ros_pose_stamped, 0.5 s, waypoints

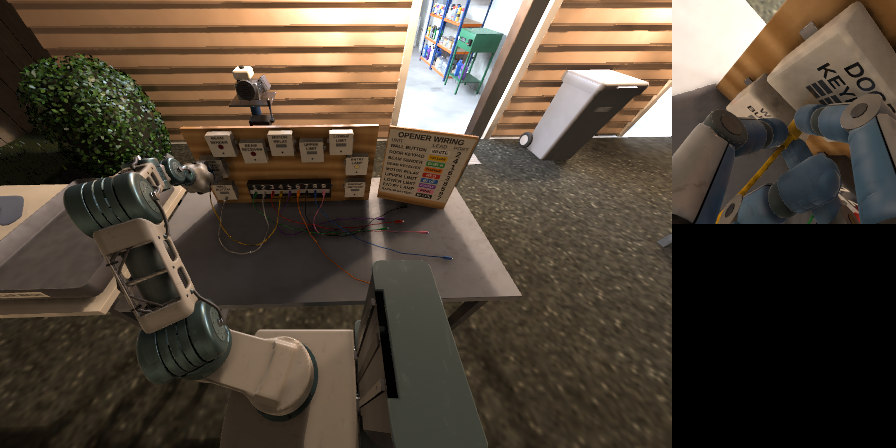R 428 -630 188, 6 -75 -66, -100 -8 0, 1, tips 0 -9 157, 25 0 158, 0 11 156, 24 0 99. Base. Head -90 48. Camera -60 86 727, 0 -67 -74, -100 0 0
pose: {position: {x: 0.4278, y: -0.6298, z: 0.1877}, orientation: {x: 0.670, y: -0.618, z: 0.301, w: 0.281}}
gripper: {position: 0.0015}
thumb: {thumb_x: 0.0000, thumb_y: -0.0091, thumb_z: 0.1570}
index: {index_x: 0.0245, index_y: 0.0000, index_z: 0.1580}
middle: {middle_x: 0.0000, middle_y: 0.0114, middle_z: 0.1556}
ring: {ring_x: 0.0238, ring_y: 0.0000, ring_z: 0.0986}
base: {forward: 0.0000, left: 0.0000, turn_left: 0.000}
head: {pan: -1.570, tilt: 0.838}

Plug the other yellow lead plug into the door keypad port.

pose: {position: {x: 0.4267, y: -0.6393, z: 0.1893}, orientation: {x: 0.669, y: -0.619, z: 0.304, w: 0.279}}
gripper: {position: 0.0000}
thumb: {thumb_x: 0.0000, thumb_y: -0.0048, thumb_z: 0.1552}
index: {index_x: 0.0244, index_y: 0.0000, index_z: 0.1580}
middle: {middle_x: 0.0000, middle_y: 0.0060, middle_z: 0.1533}
ring: {ring_x: 0.0234, ring_y: 0.0000, ring_z: 0.0987}
head: {pan: -1.569, tilt: 0.838}
